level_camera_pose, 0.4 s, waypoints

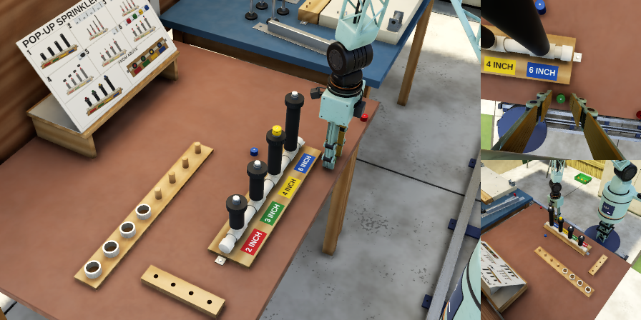R 271 1082 1153, 0 100 0, 47 0 88, 49. Camera 1109, 0 69 72, 100 0 0
R568770538500600500547500588049

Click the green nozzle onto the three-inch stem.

R568770538500600500547500588011
